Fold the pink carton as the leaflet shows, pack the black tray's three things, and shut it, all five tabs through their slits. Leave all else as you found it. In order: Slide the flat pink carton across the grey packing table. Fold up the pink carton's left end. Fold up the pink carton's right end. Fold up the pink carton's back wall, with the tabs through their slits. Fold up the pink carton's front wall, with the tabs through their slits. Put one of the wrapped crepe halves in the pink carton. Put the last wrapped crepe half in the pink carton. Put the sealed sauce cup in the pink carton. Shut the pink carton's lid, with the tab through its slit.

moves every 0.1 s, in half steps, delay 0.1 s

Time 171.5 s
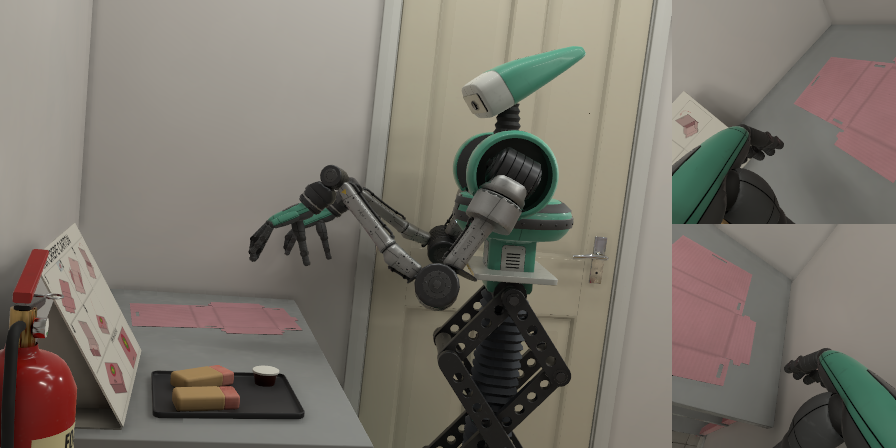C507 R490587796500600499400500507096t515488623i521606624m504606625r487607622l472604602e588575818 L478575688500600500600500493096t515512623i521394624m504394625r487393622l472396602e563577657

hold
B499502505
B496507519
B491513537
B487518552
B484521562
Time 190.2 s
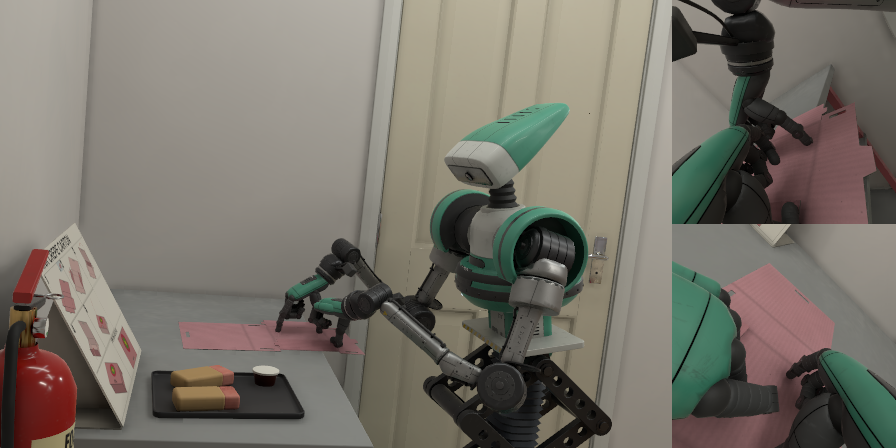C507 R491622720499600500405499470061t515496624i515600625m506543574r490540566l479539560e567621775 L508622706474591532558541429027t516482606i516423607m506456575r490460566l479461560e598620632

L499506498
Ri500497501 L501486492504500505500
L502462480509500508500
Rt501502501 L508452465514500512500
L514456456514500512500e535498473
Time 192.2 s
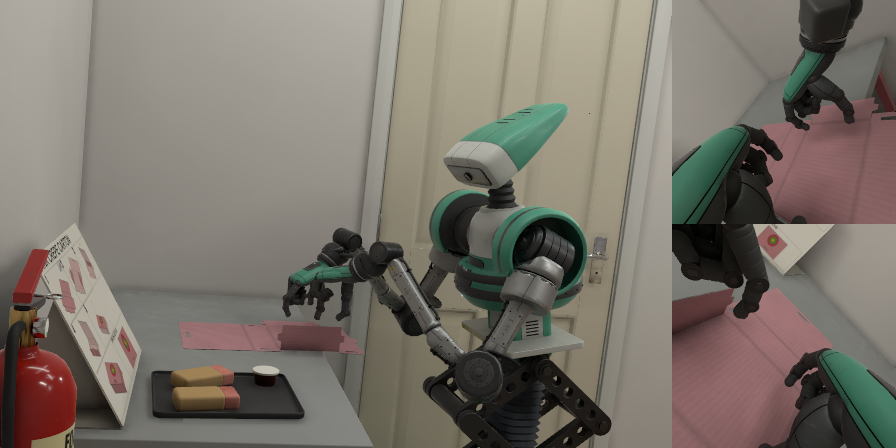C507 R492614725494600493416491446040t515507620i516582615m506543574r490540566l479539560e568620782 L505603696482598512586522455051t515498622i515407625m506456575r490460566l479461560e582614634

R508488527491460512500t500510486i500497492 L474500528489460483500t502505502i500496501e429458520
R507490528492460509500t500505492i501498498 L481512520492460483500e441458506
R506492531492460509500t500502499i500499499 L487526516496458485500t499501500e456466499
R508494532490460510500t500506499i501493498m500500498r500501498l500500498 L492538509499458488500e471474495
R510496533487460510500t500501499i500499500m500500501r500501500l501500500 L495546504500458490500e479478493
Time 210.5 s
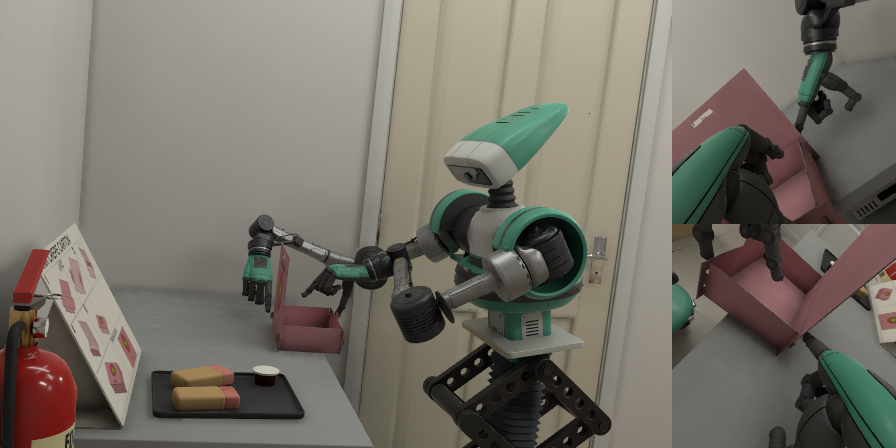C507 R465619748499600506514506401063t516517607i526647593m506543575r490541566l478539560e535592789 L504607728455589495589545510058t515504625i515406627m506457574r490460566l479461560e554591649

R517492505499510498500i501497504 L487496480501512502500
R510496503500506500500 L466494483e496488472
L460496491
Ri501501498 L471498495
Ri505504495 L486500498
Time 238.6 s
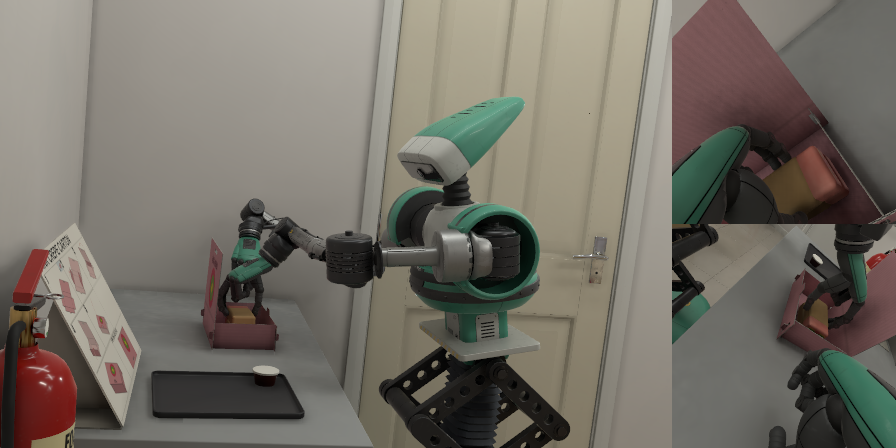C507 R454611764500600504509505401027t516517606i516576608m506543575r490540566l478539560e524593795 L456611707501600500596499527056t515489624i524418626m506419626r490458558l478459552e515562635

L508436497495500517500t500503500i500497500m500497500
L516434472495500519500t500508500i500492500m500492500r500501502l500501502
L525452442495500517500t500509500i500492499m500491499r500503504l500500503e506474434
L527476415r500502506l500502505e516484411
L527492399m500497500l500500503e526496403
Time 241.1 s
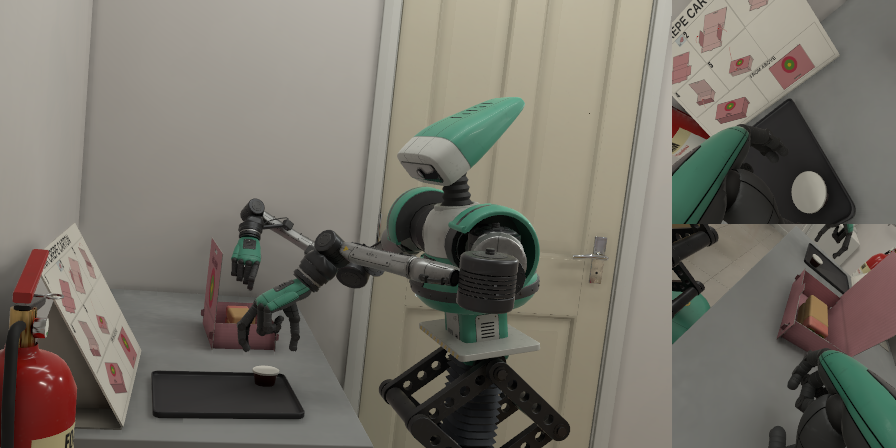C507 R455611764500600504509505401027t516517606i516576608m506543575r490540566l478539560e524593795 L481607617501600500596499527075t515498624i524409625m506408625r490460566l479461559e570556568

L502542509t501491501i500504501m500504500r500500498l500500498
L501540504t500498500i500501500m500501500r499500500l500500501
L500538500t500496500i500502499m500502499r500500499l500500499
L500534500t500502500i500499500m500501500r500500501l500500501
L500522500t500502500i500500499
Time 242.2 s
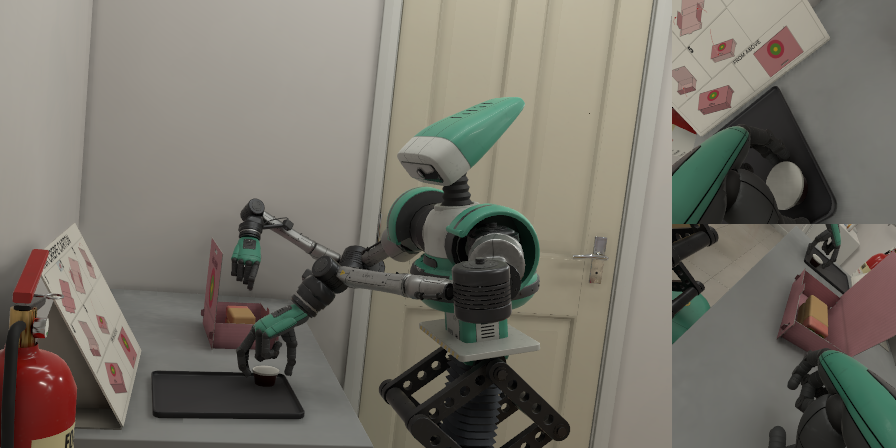C507 R454611764500600505509505401027t516517606i516576608m506543575r490540566l478539560e524593795 L481619618501600500596499527062t515492625i524416625m506415625r490460566l479461559e569560569

Lt500489500i500512500m500512500
Lt500490500i500511500m500511500
Lt500502500i500505500m500500499
Lt500499500i499500500m500501499
Lt500493499i499500500m500502499r500500498l500500498
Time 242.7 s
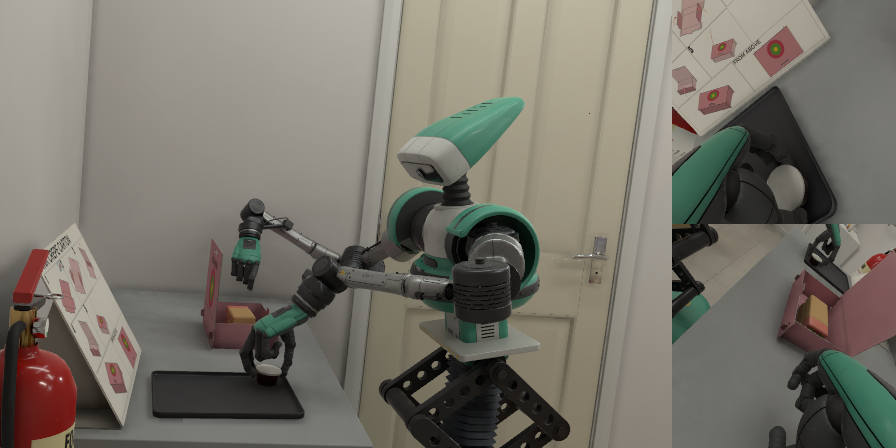C507 R454611764500600505509505401027t516517606i516576608m506543575r490540566l478539560e524593795 L481619618501600500596499527045t515486625i524428626m506424625r490460566l479461559e569560569

Li500500499m500504499r500500497l501500497
Lt500491499i500504499m500506499r500500497
Lt500493499i500505499r500500497l501499497
Lm500506499r500500497
Lt500492499i500503500r500500497l500500498
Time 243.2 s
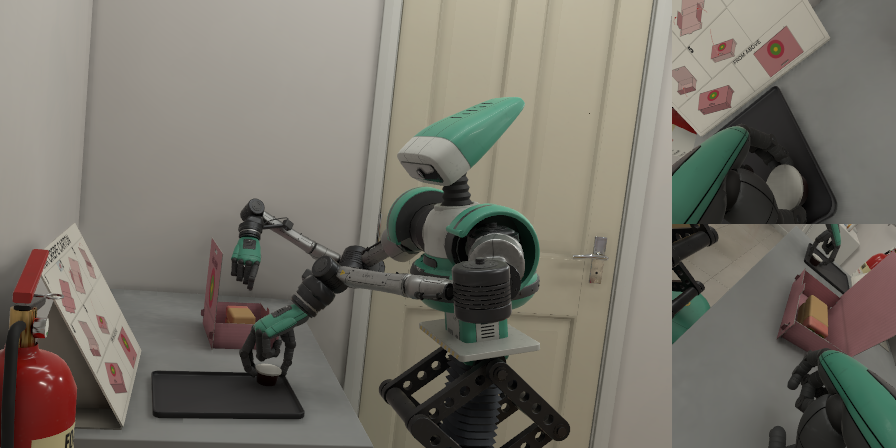C507 R454611764500600505509505401027t516517606i516576608m506543575r490540566l478539560e524593795 L481619618501600500596499527042t515484624i524429625m506426625r490460561l479460555e569560569

L502496499i500502500r500499497l500500498
L502478499498500501500
L500456500498500504500
L502432503499500511500r500499499l500499499
L505420509495500517500e515478496
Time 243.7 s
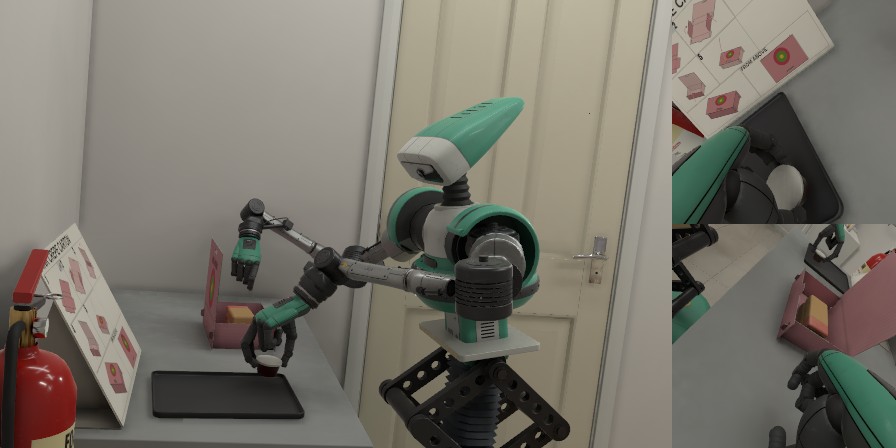C507 R454611764500600505509505401027t516517606i516576608m506543575r490540566l478539560e524593795 L481610618497600499596503527042t515484624i524429625m506426625r490459558l479460553e571558568

L497426535495500519500e487480503
L490444564495500517500r499499499
L483472588497500510500
L477488597
L478500601500500503500
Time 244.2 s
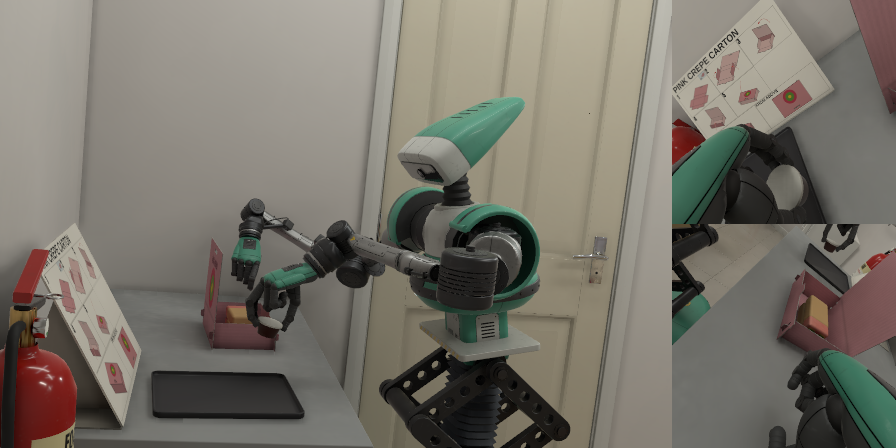C507 R454611764500600505509505401027t516517606i516576608m506543575r490540566l478539560e524593795 L478598635485599496595516527042t515484624i524429625m506426625r490458557l478459552e557556573

L479500603500500503500e404502556
L481500602498500504500e407498563
L481498602498500504500e413500571
L479502603500500503500e420506576
L477500600501500504500e429504581
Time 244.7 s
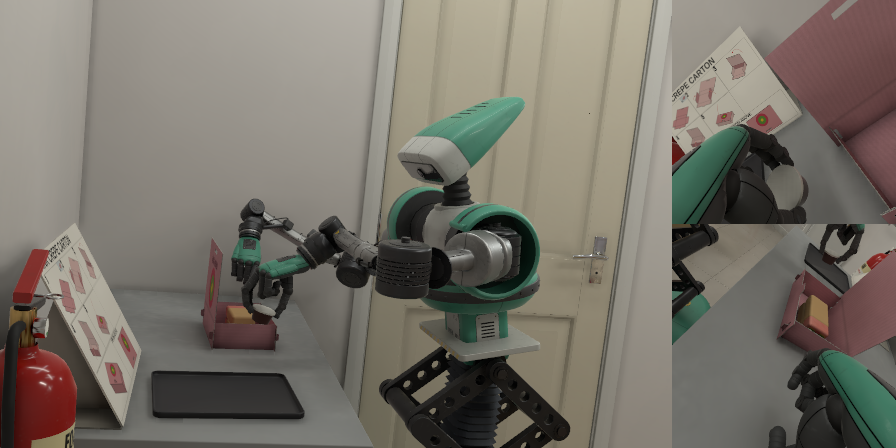C507 R454611764500600505509505401027t516517606i516576608m506543575r490540566l478539560e524593795 L471598665482598495595519527042t515484624i524429625m506426625r490458557l478459552e533557590

L472504594501500502500e439504581
L466506586502500496500
L461510574504502492500
L462510558504502492500
L475506533502500493500
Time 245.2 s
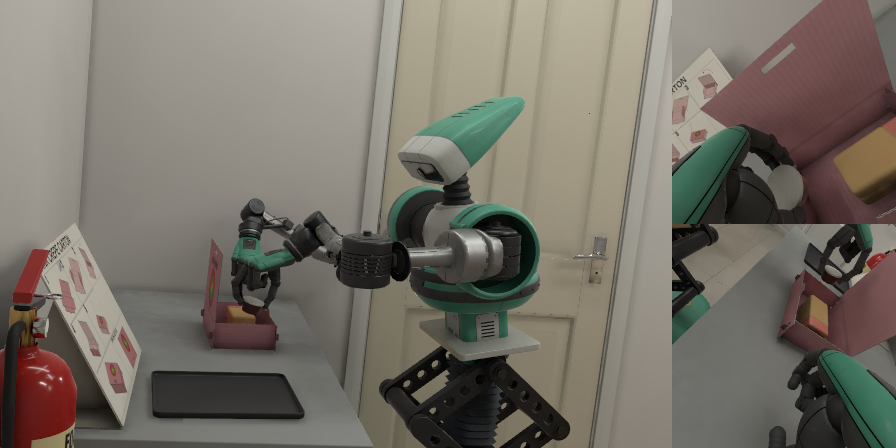C507 R454611764500600505509505401027t516517606i516576608m506543575r490540566l478539560e524593795 L463600683486599496595515527042t515484624i524429625m506426625r490458557l478459552e521559610

L491502512
hold
hold
hold
hold
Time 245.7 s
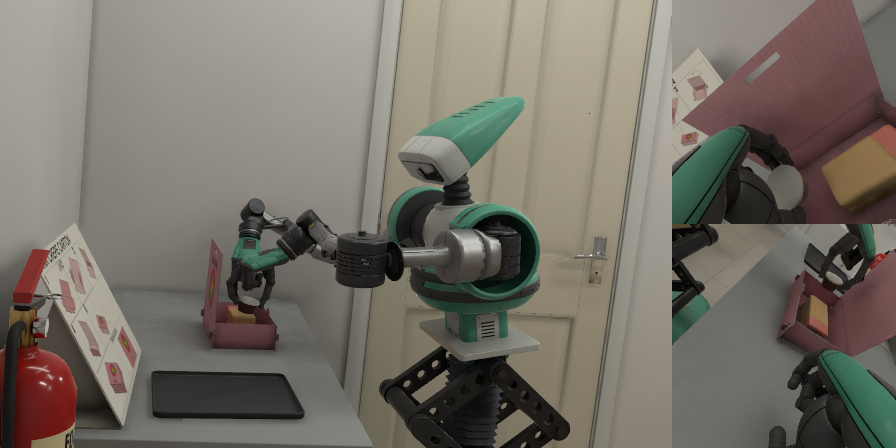C507 R454611764500600504509505401027t516517606i516576608m506543575r490540566l478539560e524593795 L462601685487599496595513527042t515484624i524429625m506426625r490458557l478459552e520559612

L499500498
hold
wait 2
L500530500502500493500
L497562500504500486500e501522502
L497574500505500481500
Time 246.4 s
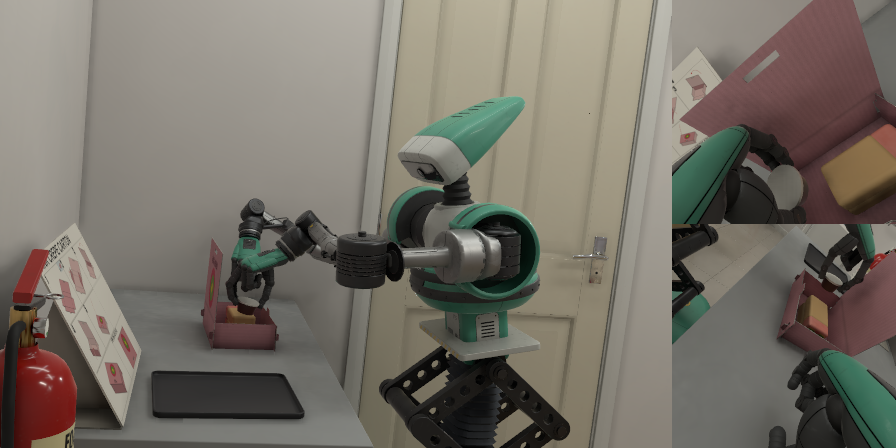C507 R455611764500600504509505401027t516517606i516576608m506543575r490540566l478539560e524593795 L462607685492600498596508527042t515484624i524429625m506426625r490458557l478459552e520562612

L497566500505500483500
L500552500503500490500
L502536499
L502518499
hold
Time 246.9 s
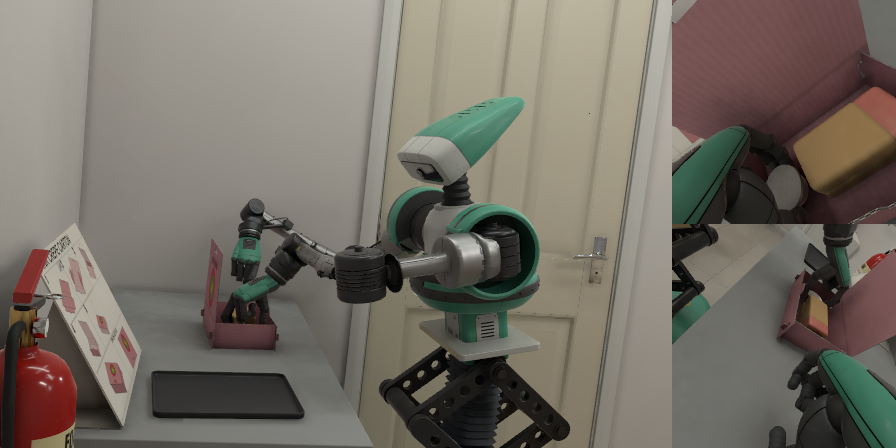C507 R454611764500600505509505401027t516517606i516576608m506543575r490540566l478539560e524593795 L462620685501600500596500527042t515483624i524429625m506426625r490458557l478459552e521567613

hold
hold
Lt501496500i500501500m500503500
L500498500t500501500i500501500m500501500
L500496500i500499500m500499500
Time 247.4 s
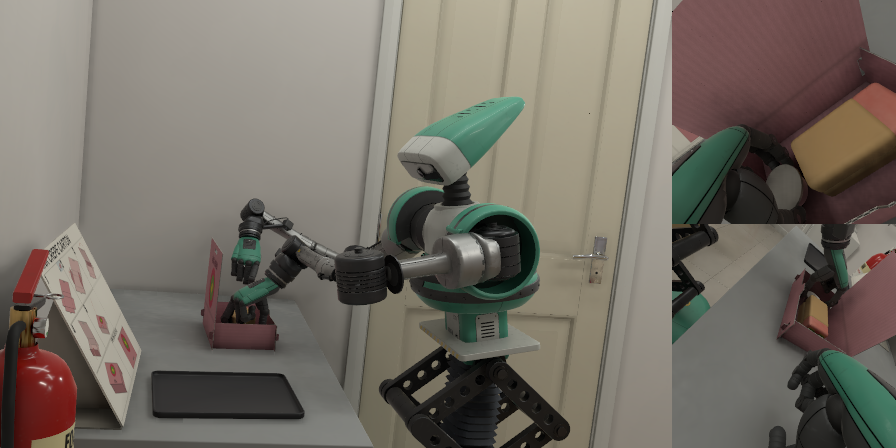C507 R454611764500600505509505401027t516517606i516576608m506543575r490540566l478539560e524593795 L462620685500600500596500527042t515484625i524428626m506426626r490458557l478459552e521567613

L500488500t500501500i500498500m500498500
L504464502499500506500t500502500i500497500m500497500
L510438503497500510500t500503500i500497500m500497500e496470495
L509422505496500511500t500507500i500489500m500492500r500501502l500501502e495460497
L507416509496500511500t500512500i500485500m500487500r500501504l501502503e494460505
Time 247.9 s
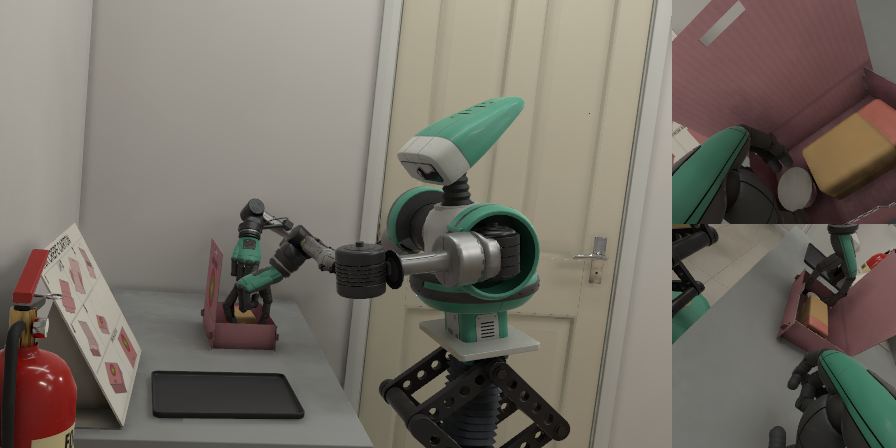C507 R455611764500600504509505401027t516517606i516576608m506543575r490540566l478539560e524593795 L463608685495600498596506527052t515488625i524423626m506420626r490458558l478459553e520562613

L502412519497500510500t500511500i500485500m500487500l501501505e491460515
L495408527499500508500t500506500e489458524
L489406531498500507500r500500502l500500504e488456533
L488404533498500507500r500500502l500500502e489454537
L488404533496500508500r500500502e491452537
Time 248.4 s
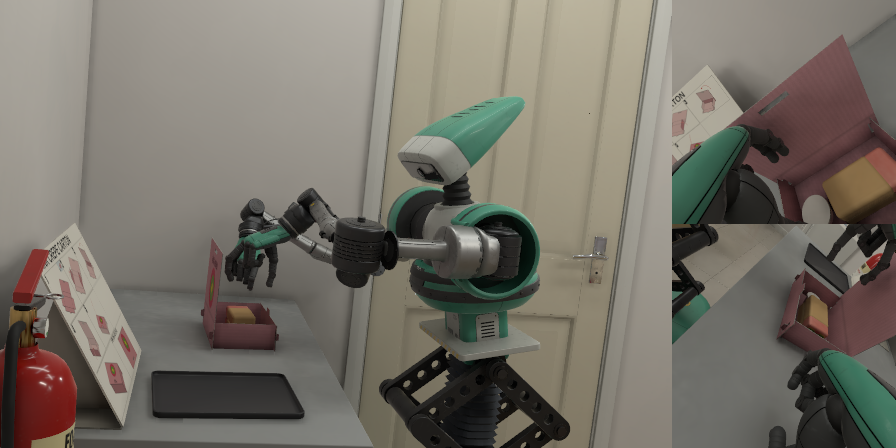C507 R454611764500600505509505401027t516517606i516576608m506543575r490540566l478539560e524593795 L461584692487599496595514527076t515499625i524408626m506407626r490459563l479461559e517550619

L485408532497500510500r500500502l500500501e492454542
L474414528499500508500r500500502e495458542
L461428521498500507500e499464537
L447460504r500501501e500480523
L443494492e498498514
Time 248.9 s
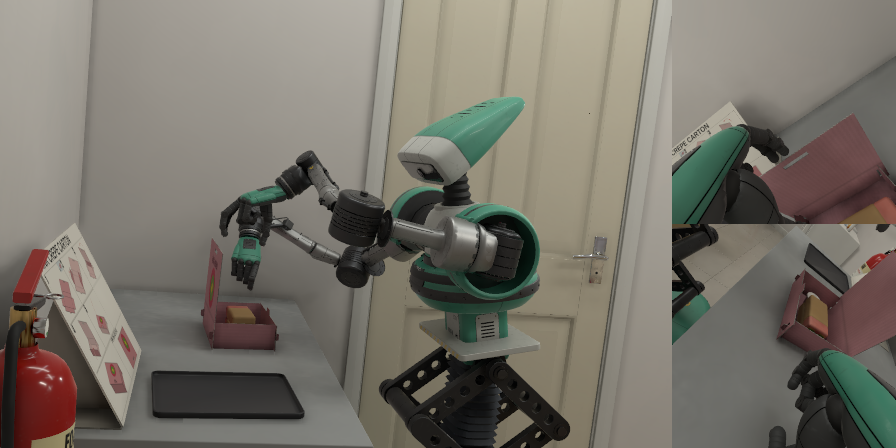C507 R455611764500600505509505401027t516517606i516576608m506543575r490540566l478539560e524593795 L452564698481598494594520527076t515499625i524408626m506407626r490459565l478461560e516540629

L459506489
hold
hold
hold
hold
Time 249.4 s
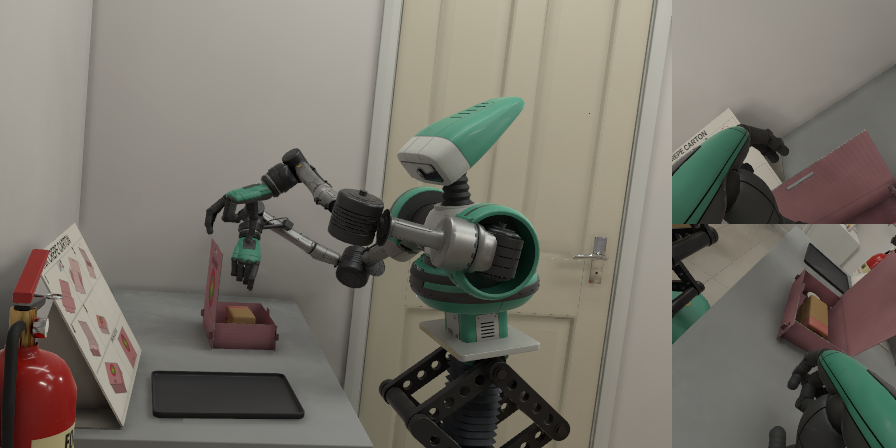C507 R455611764500600504509505401027t516517606i516576608m506543575r490540566l478539560e524593795 L447565697481598494594520527076t515498625i524408626m506407626r490460566l478461560e516541630

hold
L502530499501502502500
L507560499
L531564506
L557548514e502516483
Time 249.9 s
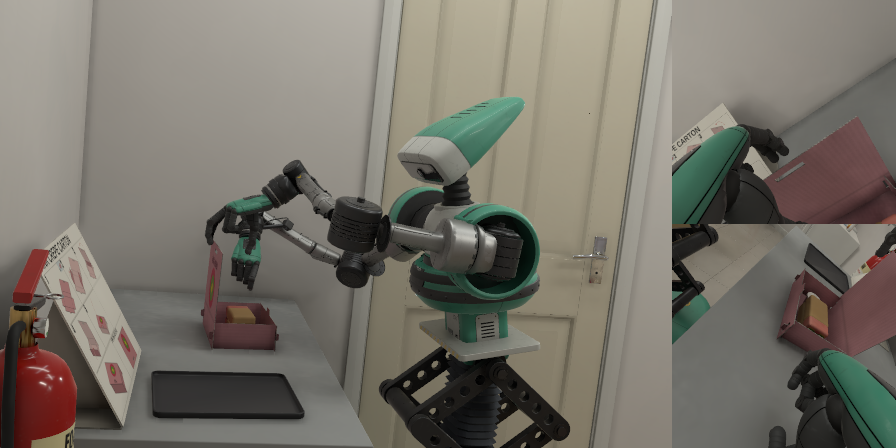C507 R454611764500600505509505401027t516517606i516576608m506543575r490540566l478539560e524593795 L449575697480598495594521526076t515498625i524408626m506407626r490460566l478461560e516546628

L580538521
L590536523
L585548524i499501500
L577560523
L566572519m500501500
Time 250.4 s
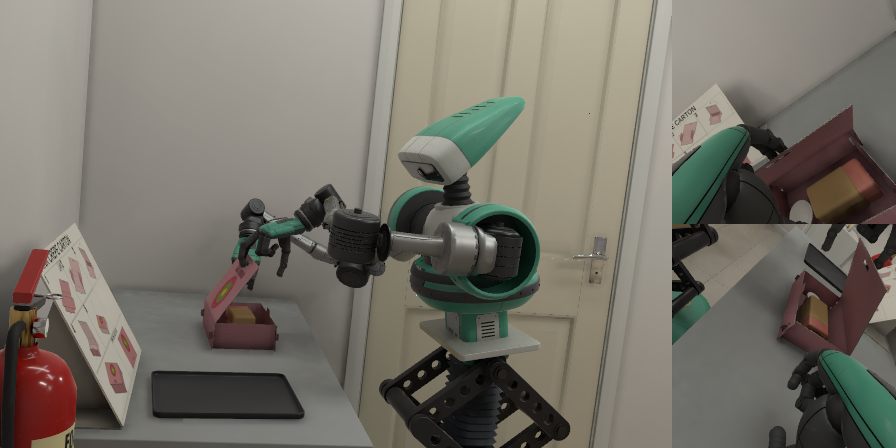C507 R455611764500600504509505401027t516517606i516576608m506543575r490540566l478539560e524593795 L471587703479598495594521526077t515498625i524407626m506407626r490460566l478461560e516552627

L552578515e499532508
L536570510e499526506
L522558505e501524504
L511544504m500501499e501520504
L504530502
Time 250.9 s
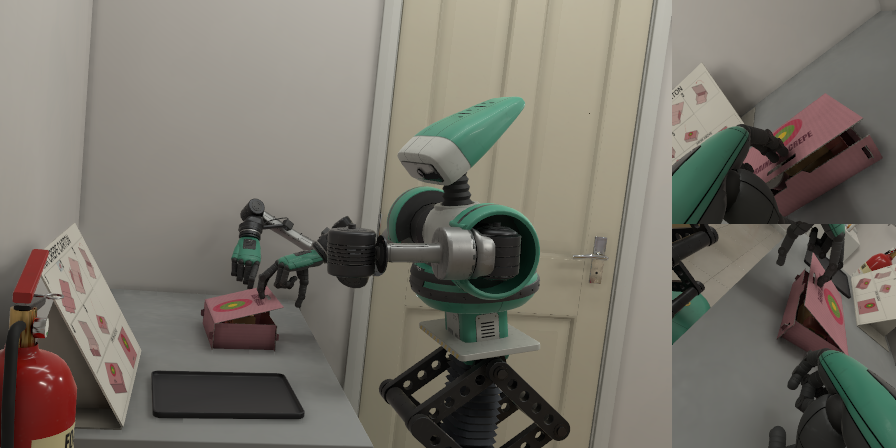C507 R454611764500600504509505401027t516517606i516576608m506543575r490540566l478539560e524593795 L479604705479598495594521526076t515499625i523408626m506408625r490460566l478461560e516559629

L503524500
L503520500
L503520500
L500518500
L500512500
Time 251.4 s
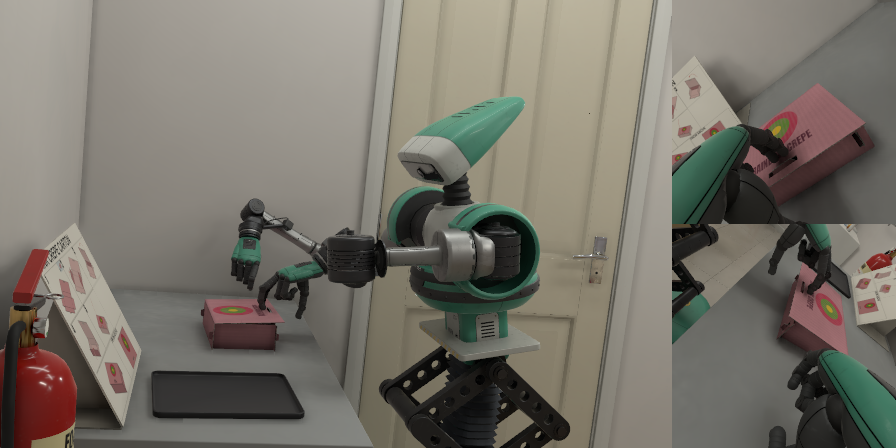C507 R455611764500600505509505401027t516517606i516576608m506543575r490540566l478539560e524593795 L480610705480598495594521526076t515499625i523408626m506408625r490460566l478461560e516562629

Lm500500501
hold
hold
L500480497
L499458493
L499444480499500506500
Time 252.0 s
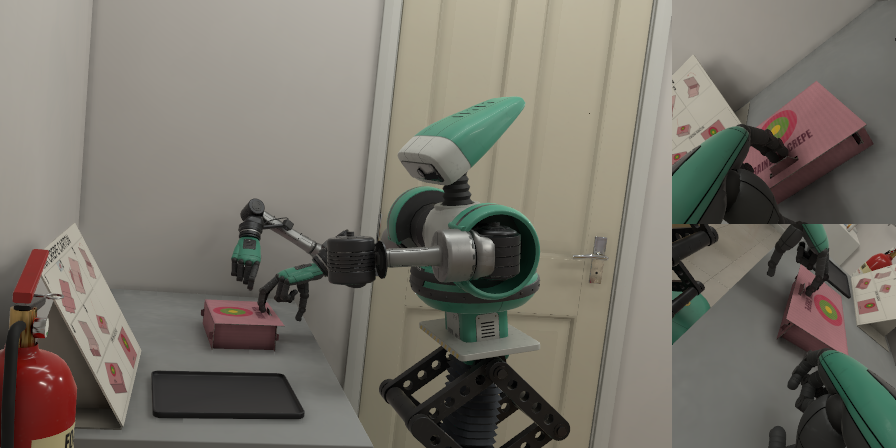C507 R454611764500600504509504401027t516517606i516576608m506543575r490540566l478539560e524593795 L480606705480598495594521526076t515499625i523408626m506408626r490460566l478461560e516561628

L500440464497500510500e502464468
L501436453497500512500
L501436446496500514500
L499442447497500512500
L499452457496500511500
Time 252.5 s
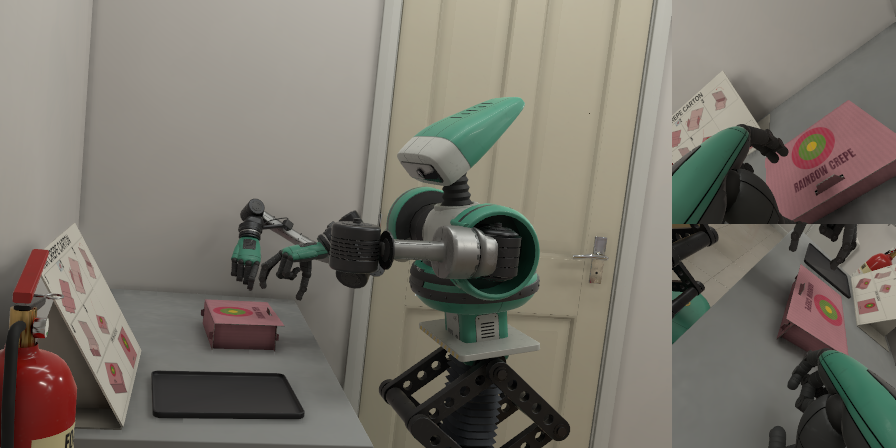C507 R454611764500600504509504401027t516517606i516576608m506543575r490540566l478539560e524593795 L479590693469595493592532525076t515499625i523408626m506408626r490460566l478461560e518552617

L500470474
hold
hold
hold
hold
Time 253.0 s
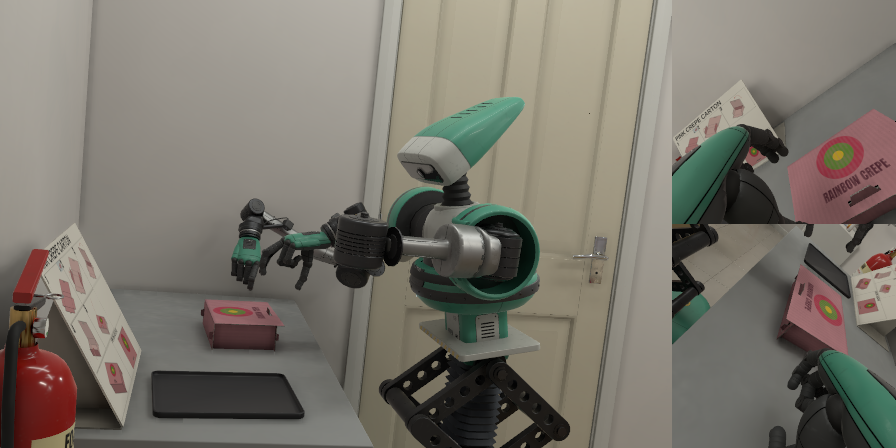C507 R454611764500600504509504401027t516517606i516576608m506543575r490540566l478539560e524593795 L479586690467594491591534525076t515499625i523408626m506408626r490460566l478461560e519551614

hold
hold
hold
hold
hold
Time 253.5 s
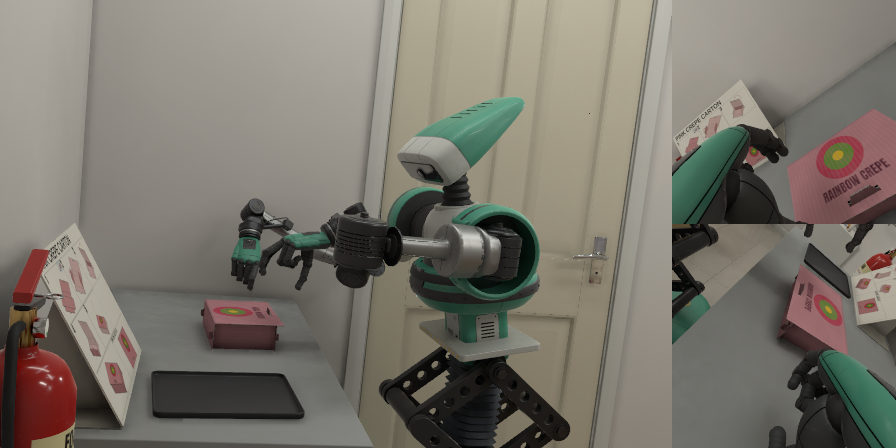C507 R454611764500600505509505401027t516517606i516576608m506543575r490540566l478539560e524593795 L479586690467594491591534525076t515499625i523408626m506408626r490460566l478461560e519551614

hold
hold
hold
hold
hold
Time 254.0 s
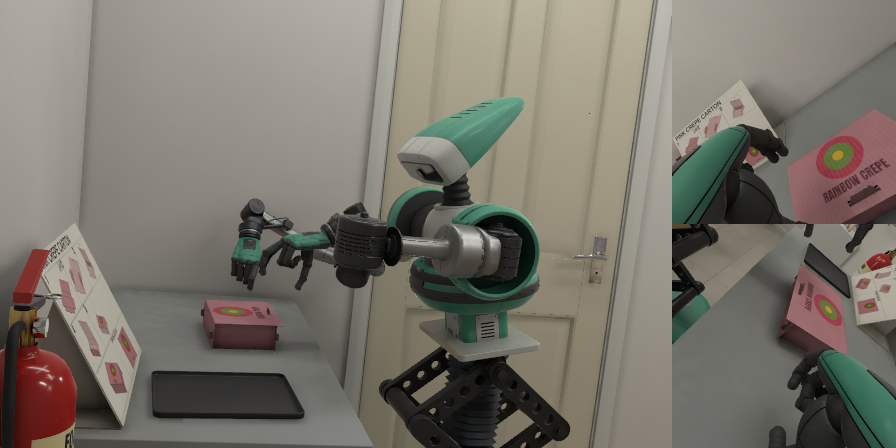C507 R454611764500600505509505401027t516517606i516576608m506543575r490540566l478539560e524593795 L479586690467594491591534525076t515499625i523408626m506408626r490460566l478461560e519551614

done
